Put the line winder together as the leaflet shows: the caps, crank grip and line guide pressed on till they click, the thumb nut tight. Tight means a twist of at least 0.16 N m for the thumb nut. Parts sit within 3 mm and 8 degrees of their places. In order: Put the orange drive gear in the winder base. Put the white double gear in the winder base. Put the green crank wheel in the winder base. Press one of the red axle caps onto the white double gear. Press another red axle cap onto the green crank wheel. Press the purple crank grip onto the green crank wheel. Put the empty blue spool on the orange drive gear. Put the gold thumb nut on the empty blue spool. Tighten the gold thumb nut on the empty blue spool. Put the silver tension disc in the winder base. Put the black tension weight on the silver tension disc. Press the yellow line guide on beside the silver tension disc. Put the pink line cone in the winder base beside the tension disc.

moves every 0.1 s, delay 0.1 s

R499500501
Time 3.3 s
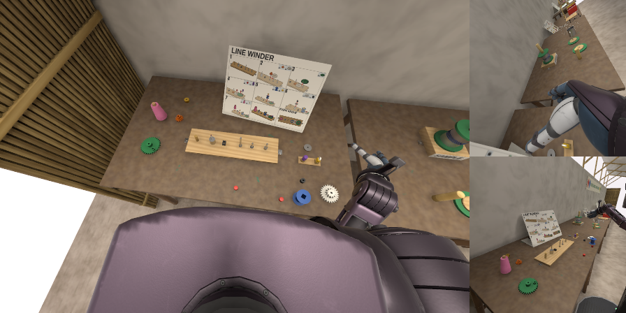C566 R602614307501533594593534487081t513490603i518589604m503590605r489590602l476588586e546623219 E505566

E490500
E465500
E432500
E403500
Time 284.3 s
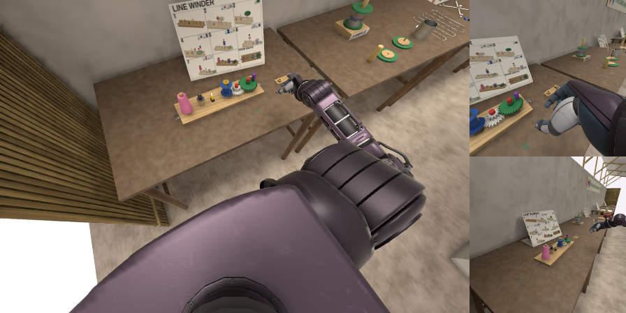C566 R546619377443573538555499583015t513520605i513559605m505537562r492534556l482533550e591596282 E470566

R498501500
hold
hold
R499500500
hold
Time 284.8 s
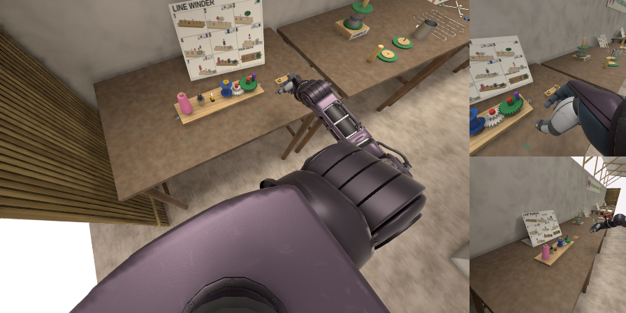C566 R546619377443573538555499583015t513520605i513559605m505537562r492534556l482533550e591596282 E470566

hold
hold
hold
hold
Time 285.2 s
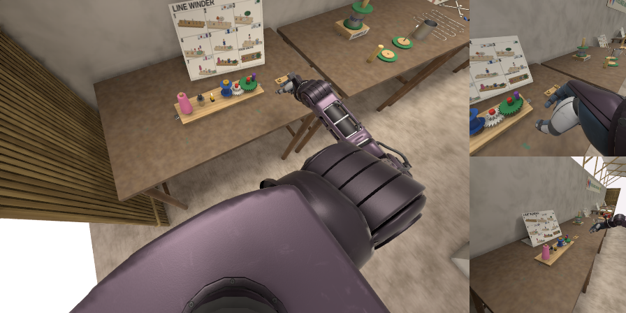C566 R546620377443573538555499583015t513520605i513559605m505537562r492534556l482533550e590596282 E470566

hold
hold
hold
hold
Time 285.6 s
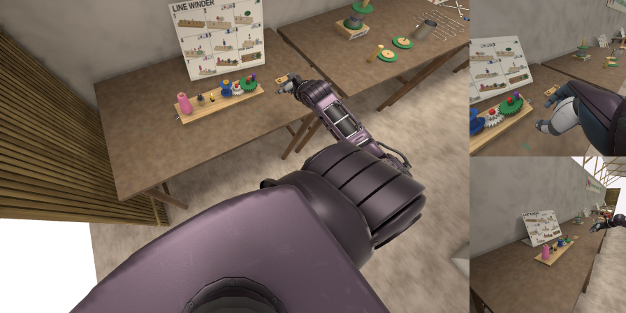C566 R546620377443573538555499583015t513520605i513559605m505537562r492534556l482533550e590596282 E470566

done
